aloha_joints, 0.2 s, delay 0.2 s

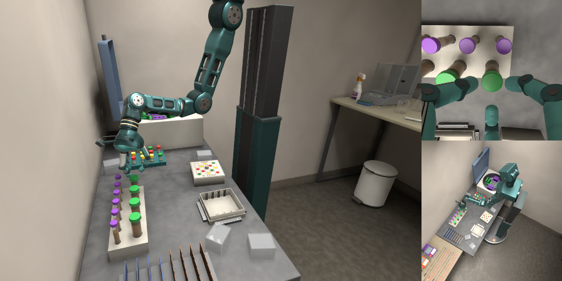R joints -10 14 90 28 -75 135, 494 126 151, 0 1 -100, -58 -82 0, 40, tips 0 -28 152, 24 14 152, -24 14 152. Torso joints 820. Base. Camera 526 893 610, -37 -83 -42, -92 40 3
[-0.177, 0.247, 1.571, 0.492, -1.314, 2.363, 0.27, 0.000, -0.028, 0.152, 0.024, 0.014, 0.152, -0.024, 0.014, 0.152, 0.820, 0.000, 0.000, 0.000]

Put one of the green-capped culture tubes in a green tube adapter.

[-0.180, 0.243, 1.513, 0.497, -1.258, 2.322, 0.27, 0.000, -0.029, 0.152, 0.025, 0.014, 0.152, -0.025, 0.015, 0.152, 0.820, 0.000, 0.000, 0.000]
